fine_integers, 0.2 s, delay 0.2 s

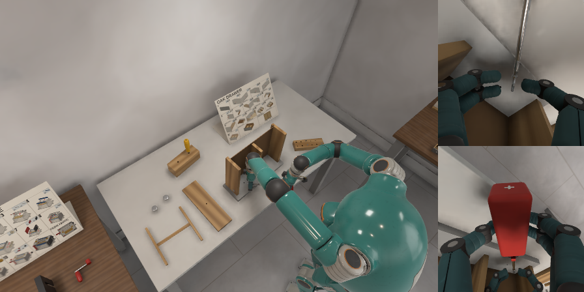R 411 -85 62, 16 15 -98, -47 88 6, 35, tips 0 -26 144, 12 26 147, -12 26 146. L 567 -6 47, 0 0 -100, -53 85 0, 26, tips 0 22 130, 12 -21 130, -12 -21 131. Base. Camera 223 682 1403, 38 -47 -80, -79 -61 -2
41060,-8529,6213,-7055,28623,1613,3472,0,-2564,14424,1152,2616,14651,-1152,2620,14617,56696,-585,4736,8657,-30195,-64,2572,0,2217,12980,1151,-2060,13041,-1152,-2071,13064,0,0,0

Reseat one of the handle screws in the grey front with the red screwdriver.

41047,-8535,6315,-7051,28609,1617,1970,0,1611,12049,1151,-888,13150,-1152,-1181,12721,56730,-560,7389,8659,-30195,-63,2535,0,2208,12982,1151,-2101,13035,-1151,-2083,13056,-3,0,0
